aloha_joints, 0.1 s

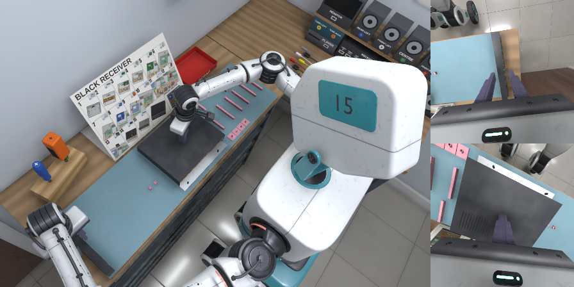R joints 91 11 -95 81 91 -86 53, 479 -7 84, 0 -1 -100, -29 96 -1, 0. L joints 101 74 -100 88 93 -90 15, 450 483 122, 0 -1 -100, -3 100 -1, 40. Torso joints 337. Base. Camera 119 451 1109, 22 -45 -87, -76 -64 14
[1.764, 1.293, -1.753, 1.529, 1.629, -1.572, 0.265, 0.31, 1.585, 0.188, -1.650, 1.410, 1.596, -1.504, 0.925, 0.00, 0.337, 0.000, 0.000, 0.000]

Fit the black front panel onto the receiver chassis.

[1.747, 1.277, -1.756, 1.516, 1.629, -1.552, 0.267, 0.31, 1.581, 0.188, -1.651, 1.407, 1.596, -1.500, 0.921, 0.00, 0.337, 0.000, 0.000, 0.000]
